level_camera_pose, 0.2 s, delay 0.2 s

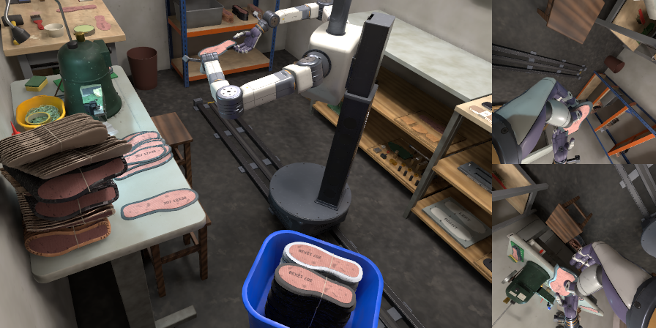R -10 785 1861, -83 -2 -55, -9 99 11, 35, tips 15 21 124, 21 72 126, 4 71 126, -13 71 122, -28 75 109. L -146 789 1679, -6 -12 99, 12 -99 -11, 0, tips 15 -34 124, 21 -49 125, 4 -48 126, -13 -47 122, -28 -49 109. Base. Camera 1706, 4 65 76, 100 -6 0
R498696715417498445491599511035t500500500i500500500m500500500r500500500l500500500 L463697670494488599512401489000t500500500i500500500m500500500r500500500l500500500 B500500500

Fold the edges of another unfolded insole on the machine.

R492696712417498445491599511020t500506500i500490500m500490500r500490500l500491500 L464697670494488599512401488000t501487496i500506498m501506497
